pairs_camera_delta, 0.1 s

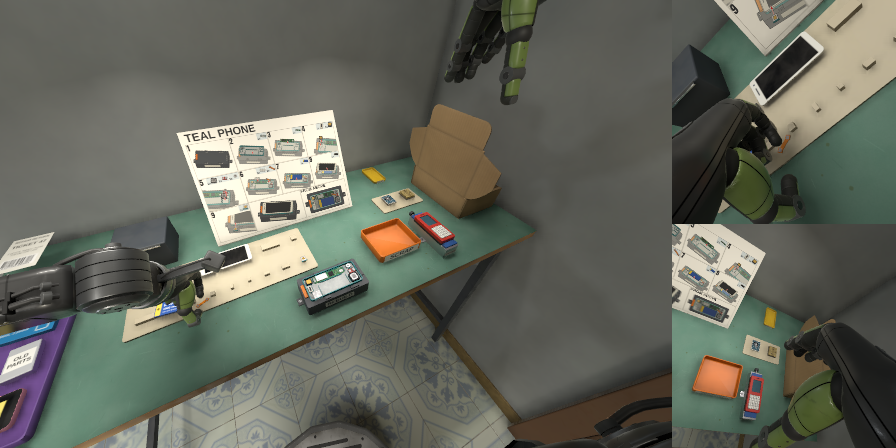R 185 -185 308, 0 74 67, -17 -66 73, 96, tips 15 -12 123, 21 106 124, 4 106 125, -13 107 122, -28 104 102. L -275 169 480, 6 82 57, 35 52 -78, 20, tips 17 -22 106, 17 -71 108, 7 -44 74, -10 -40 66, -22 -39 60. Base. Head -10 42. Camera 489, 0 -74 -67

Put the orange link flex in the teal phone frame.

R: position x=+0 y=+0 z=+0 | L: position x=-12 y=+17 z=+11 rotation rx=-0.3 ry=-2.7 rz=-2.4 grip=-1 thumb thumb_x=+0 thumb_y=+0 thumb_z=+0 index index_x=+0 index_y=+0 index_z=+0 middle middle_x=+0 middle_y=+0 middle_z=+0 ring ring_x=+0 ring_y=+0 ring_z=+0 little little_x=+1 little_y=+0 little_z=+0 | base forward=+0 left=+0 turn_left=+0.0
